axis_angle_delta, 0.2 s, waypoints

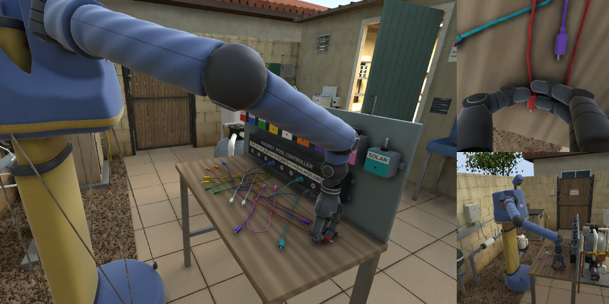R 815 -558 6, 1 0 -100, 91 41 1, 3, tips 0 -16 158, 15 5 160, -15 14 160. Base. Camera 278 -1074 550, 31 89 -33, 94 -33 2

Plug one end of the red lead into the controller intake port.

position: -0.7 0.5 2.5; rotation: 0.86 0.28 -0.42 0.2; gripper: 0.0; thumb: 0.0 1.7 -1.0; index: 0.0 -1.5 -0.9; middle: 0.0 -1.7 -1.0
base: 0.0 0.0 0.0
